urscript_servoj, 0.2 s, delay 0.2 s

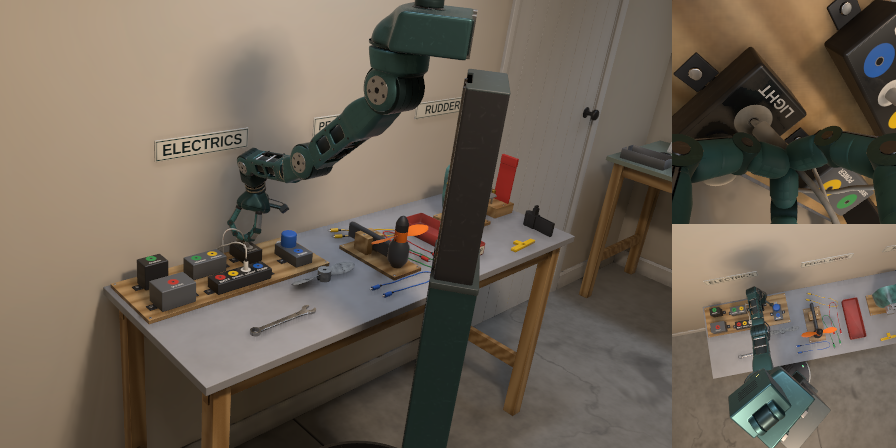R joints 36 39 40 -19 -73 -106, 485 -269 880, 10 35 -93, 25 90 36, 1, tips 0 -5 134, 9 5 138, -9 5 138. Torso joints 811. Base. Camera -61 1486 1773, 14 -90 -41, -98 -20 9
servoj([0.6197, 0.6869, 0.6920, -0.3232, -1.2774, -1.8455])
rq_move(254)
set_thumb([0.000, -0.005, 0.134])
set_index([0.009, 0.005, 0.138])
set_middle([-0.009, 0.005, 0.138])
set_torso([0.811])
set_base([0.000, 0.000, 0.0000])

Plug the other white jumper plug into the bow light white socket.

servoj([0.5643, 0.6265, 0.8060, -0.4917, -1.3087, -1.7686])
rq_move(255)
set_thumb([0.000, -0.001, 0.131])
set_index([-0.004, -0.003, 0.127])
set_middle([0.004, -0.002, 0.128])
set_base([0.000, 0.000, -0.0004])
